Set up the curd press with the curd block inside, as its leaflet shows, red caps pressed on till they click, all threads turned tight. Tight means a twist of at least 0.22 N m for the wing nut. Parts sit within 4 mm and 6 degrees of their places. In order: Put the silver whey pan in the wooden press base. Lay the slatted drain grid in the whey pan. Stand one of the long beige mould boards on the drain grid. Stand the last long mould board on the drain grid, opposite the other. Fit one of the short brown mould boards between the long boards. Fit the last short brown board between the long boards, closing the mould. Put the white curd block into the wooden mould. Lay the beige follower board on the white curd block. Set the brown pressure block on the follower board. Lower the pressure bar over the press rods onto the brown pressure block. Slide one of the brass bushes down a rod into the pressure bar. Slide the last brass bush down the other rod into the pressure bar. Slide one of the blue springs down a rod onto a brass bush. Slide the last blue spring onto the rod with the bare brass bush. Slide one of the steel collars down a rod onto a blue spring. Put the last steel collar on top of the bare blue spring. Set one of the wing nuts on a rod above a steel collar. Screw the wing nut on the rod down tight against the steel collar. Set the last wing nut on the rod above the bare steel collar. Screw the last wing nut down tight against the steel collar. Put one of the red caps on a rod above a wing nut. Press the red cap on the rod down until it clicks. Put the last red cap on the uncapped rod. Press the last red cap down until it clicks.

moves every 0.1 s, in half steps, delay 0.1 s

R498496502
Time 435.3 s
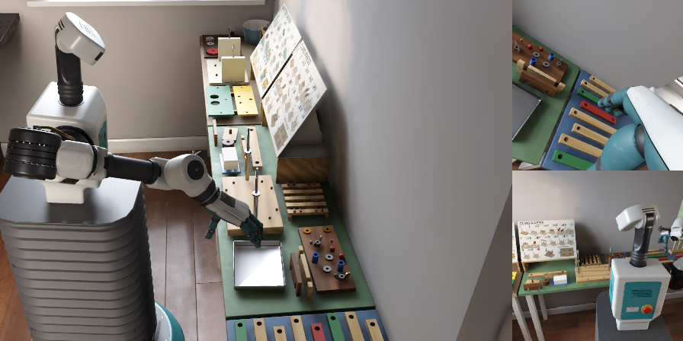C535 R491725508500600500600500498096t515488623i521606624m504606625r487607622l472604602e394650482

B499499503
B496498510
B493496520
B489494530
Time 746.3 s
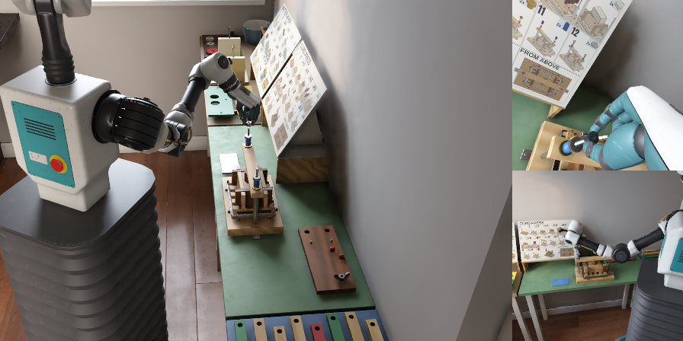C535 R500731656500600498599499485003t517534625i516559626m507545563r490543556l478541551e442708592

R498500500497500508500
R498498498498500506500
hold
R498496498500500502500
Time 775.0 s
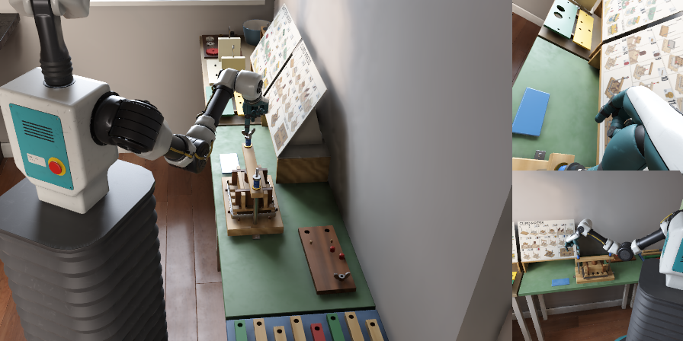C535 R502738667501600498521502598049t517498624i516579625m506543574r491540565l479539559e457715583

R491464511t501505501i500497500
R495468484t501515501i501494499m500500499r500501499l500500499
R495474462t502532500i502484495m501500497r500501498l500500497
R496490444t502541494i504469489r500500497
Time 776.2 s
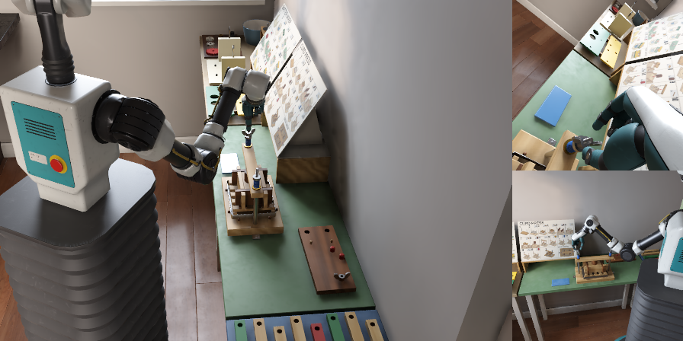C535 R499733657500600499483501599014t515526625i515567626m507543574r490540566l478539560e465719575

hold
hold
hold
hold
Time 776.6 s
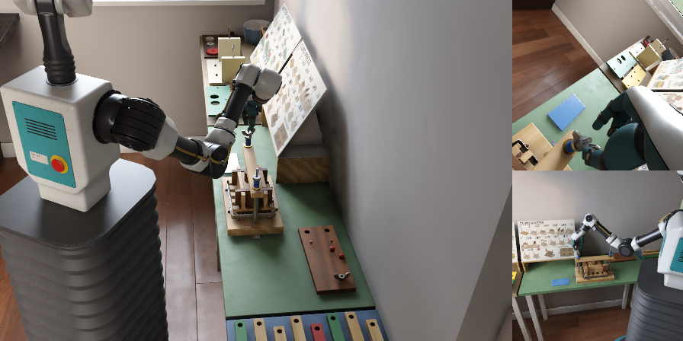C535 R499732656501600500458500591014t515526625i515567626m507543574r490540566l478539560e470715576

R500498500500506500500t500490500i499511500
R500498500500512500500t500488500i499512500
R498498502500516500500
R498496500500516500500i500504500
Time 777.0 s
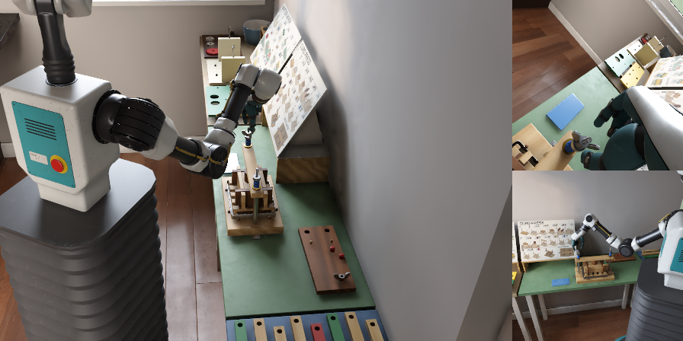C535 R500733657500600500462500592025t515519625i515575626m507543574r490540566l478539560e470715576

R500496500500516500500
R502496500500516500500
R500496502500516500500
R500496502500516500500
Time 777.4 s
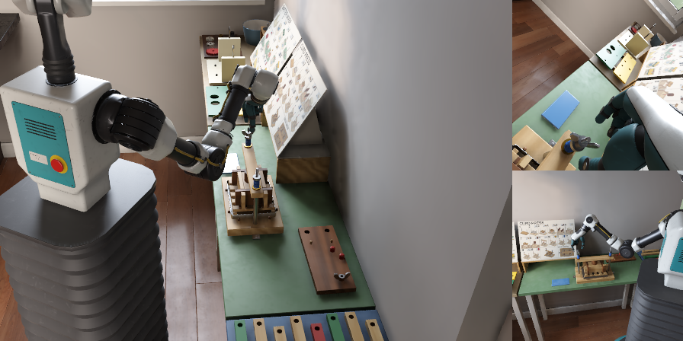C535 R500733657500600500472500596032t515515625i515579626m507543574r490540566l478539560e468717575

R500496500500516500500
R500496500500516500500
R500496500500516500500
R500496502500518500500
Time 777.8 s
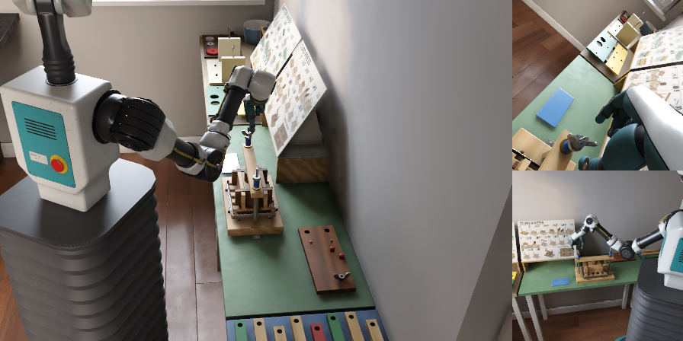C535 R501733657500600500483500599032t515514625i515579626m507543574r490540566l478539560e467718575

R500496500500518498500
R500496500500516498500
R500496500500516500500
R500496502500516500500
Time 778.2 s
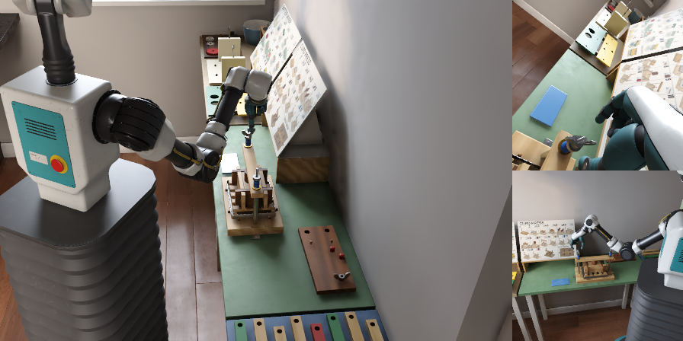C535 R501732658500600500495500600032t515514625i515579626m507543574r490540566l478539560e464719575

R500496502500516500500
R500496500500516500500
R500496500500518500500
R500496500500518498500
